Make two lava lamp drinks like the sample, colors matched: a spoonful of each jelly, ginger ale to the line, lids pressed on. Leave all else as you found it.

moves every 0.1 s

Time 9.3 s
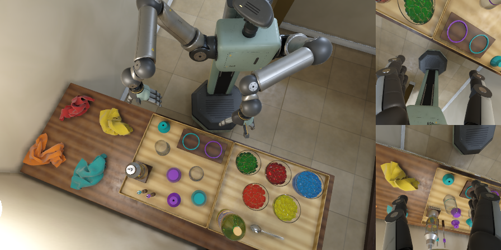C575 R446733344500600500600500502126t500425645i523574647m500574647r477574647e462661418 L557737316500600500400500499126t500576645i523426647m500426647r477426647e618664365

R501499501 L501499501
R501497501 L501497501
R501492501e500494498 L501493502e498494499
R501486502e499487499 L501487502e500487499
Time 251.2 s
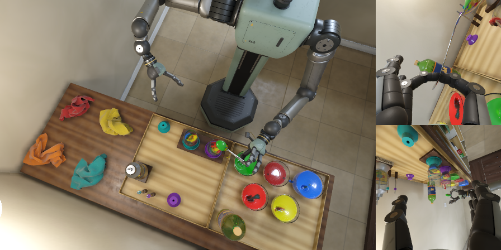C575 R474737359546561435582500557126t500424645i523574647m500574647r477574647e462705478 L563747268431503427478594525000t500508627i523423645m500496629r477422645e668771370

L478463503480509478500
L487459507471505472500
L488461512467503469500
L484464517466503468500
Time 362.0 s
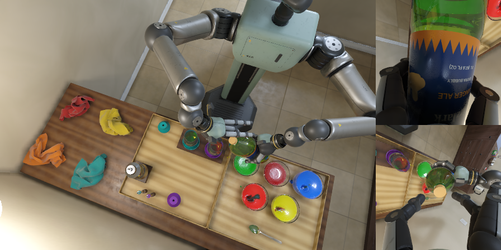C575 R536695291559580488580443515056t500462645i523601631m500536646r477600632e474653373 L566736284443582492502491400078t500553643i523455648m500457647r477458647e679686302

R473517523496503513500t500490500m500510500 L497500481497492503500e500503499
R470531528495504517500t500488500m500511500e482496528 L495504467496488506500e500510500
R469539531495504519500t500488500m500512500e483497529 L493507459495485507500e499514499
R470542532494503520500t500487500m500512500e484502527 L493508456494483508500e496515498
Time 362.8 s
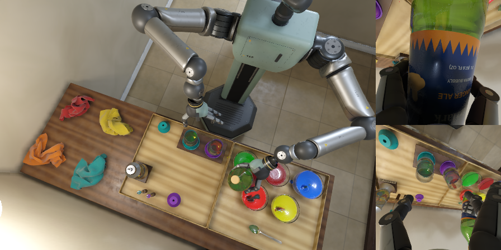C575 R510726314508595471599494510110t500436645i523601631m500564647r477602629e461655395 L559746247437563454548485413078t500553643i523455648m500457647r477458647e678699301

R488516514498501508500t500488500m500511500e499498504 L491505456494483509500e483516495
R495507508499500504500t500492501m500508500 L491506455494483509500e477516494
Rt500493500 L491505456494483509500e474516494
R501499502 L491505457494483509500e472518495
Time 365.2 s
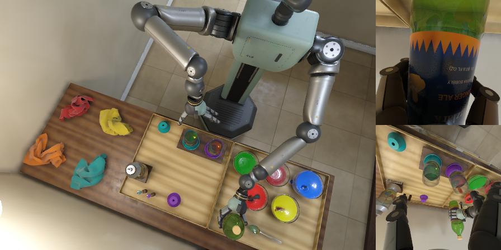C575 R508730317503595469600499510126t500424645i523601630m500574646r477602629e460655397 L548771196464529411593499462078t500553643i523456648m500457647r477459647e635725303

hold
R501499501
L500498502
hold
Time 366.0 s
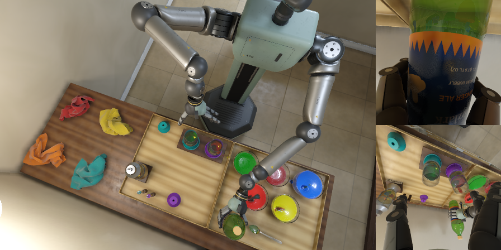C575 R508730317503595469600500510126t500424645i523601630m500574646r477602629e460655397 L548772196464529411593500462083t500556643i523454648m500456647r477457647e635725303

Lt500499501i500499500m500499500
Lr500499500
Lt500500501i500497500m500497500r500497500
Lt500501502i500492500m500491500r500489500
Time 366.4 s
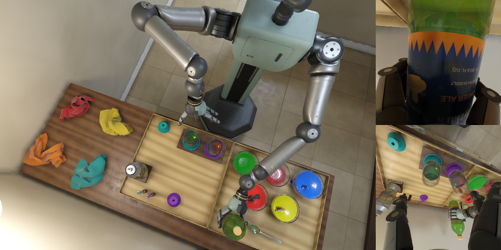C575 R508730317503595469600500510126t500424645i523601630m500574646r477602629e460655397 L548772196464529411593501462090t500561643i523451648m500453647r477454647e635725303

Lt500503502i500487499m500486499r500484499
Lt500505502i500487499m500486499r500481499
Lt500507501i500489499m500488499r500482498
Lt500510501i500490500m500490500r500489500
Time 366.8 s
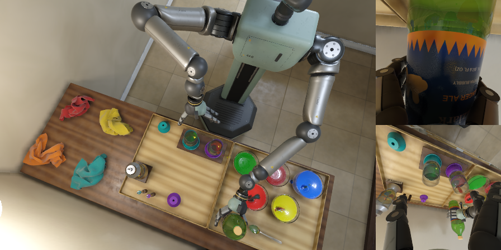C575 R508730317503595469600500510126t500424645i523601630m500574646r477602629e460655397 L548772196464529411593501462114t500569644i523437647m500437647r477432646e635725303

Li500490500m500490500r500493500
Lt500501503i500491500m500491500r500495501
Lt500497503
Lt500494503
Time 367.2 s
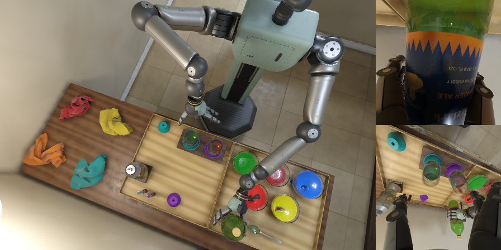C575 R508730317503595469600500510126t500424645i523601630m500574646r477602629e460655397 L548771196464529411593500462126t500574645i523426647m500426646r477425646e635725303

Lt500494503
Lr500502501
L500502503
L503501509r500503501
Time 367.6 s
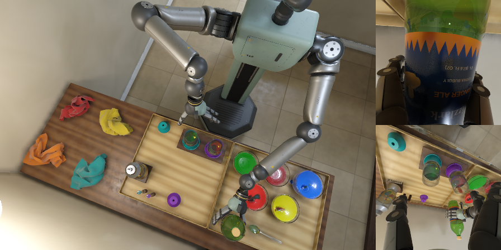C575 R508730317503595469600499510126t500424645i523601630m500574646r477602629e460655397 L548771197464529412593500462126t500571647i523426647m500426646r477425646e635725303

L506498516t500497501
L509495525t500499500
L512492532
L513493536t500501500r500499500e531496500
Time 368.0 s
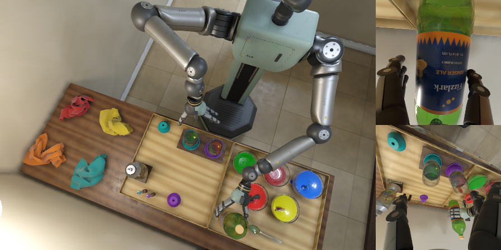C575 R508730317503595469600499509126t500424645i523601630m500574646r477602629e460655397 L552769207464529412593501462126t500570647i523426647m500426646r477427647e647725302

L516492534t500505498
L519491532501500499500t500505498
L527490531504500498500t500504498
L539486527508499497500
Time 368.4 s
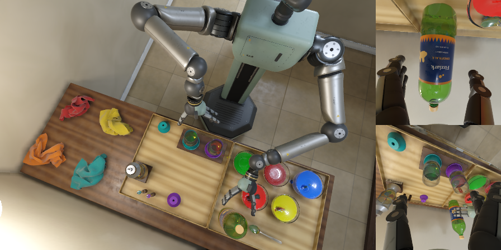C575 R508730317504595469600499510126t500424645i523601630m500574646r477602629e460655397 L561764220464533413593500462126t500574645i523426647m500426646r477426647e662723302

L550483525511499497500
L557481524512499496500e552487515
L558482523512499495500e546484515
L559481523513499495500e540482515
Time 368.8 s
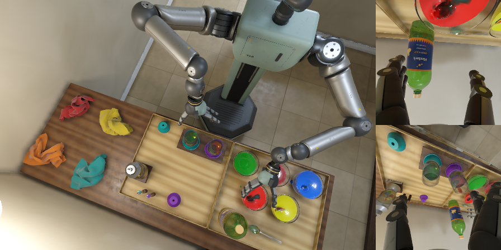C575 R508730317503595469600499510126t500424645i523601630m500574646r477602629e460655397 L585757230468549419593500463126t500575645i523426647m500426646r477426647e684717308

L558481523514499495500e534480514
L558481522513499495500e530476514
L559481522514498495500
L559482523514498495500
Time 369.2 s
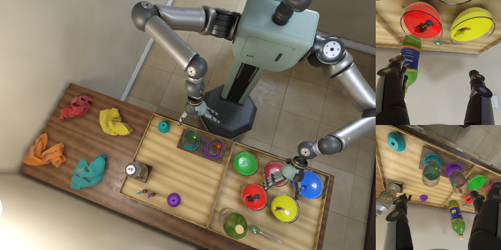C575 R508730317503595470600499510126t500424645i523601630m500574646r477602629e460655397 L610749239473565430593501464126t500575645i523426647m500426646r477426647e699707315

L558481523514498495500
L559481523514498495500
L558482523514499495500
L557482522513499495500e520478521
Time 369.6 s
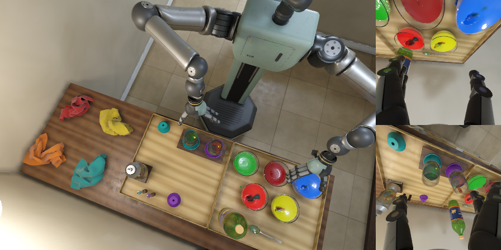C575 R508730317503595469600500510126t500424645i523601630m500574646r477602629e460655397 L635741248479579443594500465126t500575645i523426647m500426646r477426647e711698324

Re500500499 L552483521512498495500e517477519
L540488517510498497500e512484514
L524492511507499498500e505493508
L511496505
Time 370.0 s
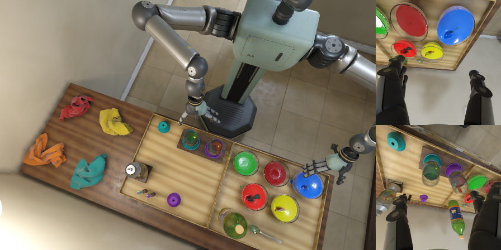C575 R508730317503595469600500509126t500424645i523601630m500574646r477602629e460655397 L650737253483586452594500467126t500575645i523426647m500426646r477426647e717691331

hold
hold
hold
hold
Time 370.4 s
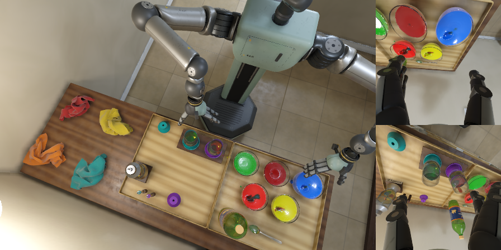C575 R508730316503595470600500510126t500424645i523601630m500574646r477602629e460655397 L650737253483586452594500467126t500575645i523426647m500426646r477426647e717691331

hold
L498499501
hold
hold
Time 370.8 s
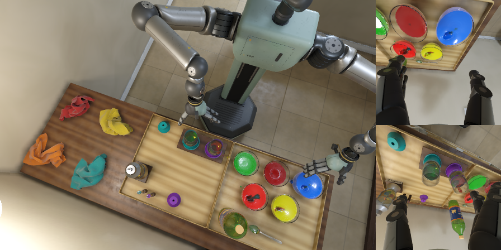C575 R508730316503595469600500510126t500424645i523601630m500574646r477602629e460655397 L649737253484586452594500467126t500575645i523426647m500426646r477426647e717691331

hold
hold
Ri500501499
Ri500496504r500494505
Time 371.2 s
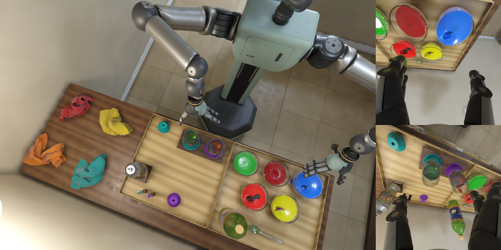C575 R508730317503595469600500510126t500424645i523601631m500574646r477602629e460655397 L649737253484586452594500467126t500575645i523426647m500426646r477426647e717691331

Ri500487509r500484511
Ri500477514r500476515
Ri500477512r500477513
hold
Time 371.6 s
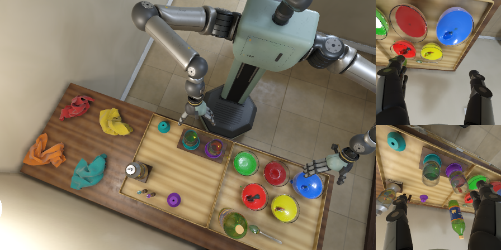C575 R508730316503595469600500510126t500424645i523578644m500574646r477579644e460655397 L649737253484586452594500467126t500575645i523426647m500426646r477426647e717691331

hold
hold
Ri500499501
B502499500
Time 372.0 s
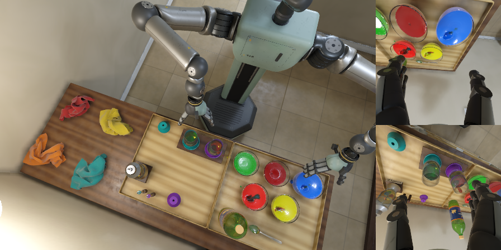C575 R508730316503595469600500510126t500424645i523574646m500574646r477574647e460655397 L649737253484586452594500467126t500575645i523426647m500426646r477426647e717691331

B510495500
B523490500
B535484500
B543481500
